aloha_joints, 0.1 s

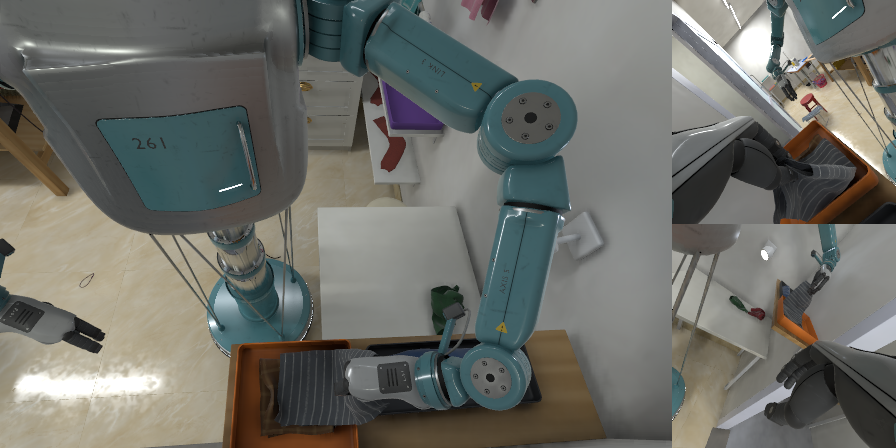R joints -10 73 -27 127 68 -32 -23, 281 -246 414, 5 7 -100, 53 84 9, 32, tips 15 23 124, 21 70 126, 4 71 125. L joints 93 39 -124 70 -18 60 76, 467 189 499, -4 -22 -98, 16 96 -22, 0, tips 14 -38 125, 21 -50 125, 4 -48 126. Torso joints 600. Base. Camera 512 108 1079, -48 18 -86, 23 97 8
[1.620, 0.684, -2.159, 1.214, -0.311, 1.041, 1.325, 0.00, 0.014, -0.038, 0.125, 0.021, -0.050, 0.125, 0.004, -0.048, 0.126, -0.181, 1.278, -0.463, 2.215, 1.192, -0.561, -0.397, 0.34, 0.015, 0.023, 0.124, 0.021, 0.070, 0.126, 0.004, 0.071, 0.125, 0.600, 0.000, 0.000, 0.000]

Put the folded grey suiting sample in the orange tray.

[1.623, 0.672, -2.178, 1.217, -0.336, 1.016, 1.337, 0.00, 0.017, -0.059, 0.117, 0.020, -0.037, 0.120, 0.005, -0.041, 0.123, -0.181, 1.278, -0.463, 2.215, 1.193, -0.560, -0.397, 0.34, 0.015, 0.022, 0.124, 0.021, 0.070, 0.126, 0.004, 0.072, 0.125, 0.600, 0.000, 0.000, 0.000]
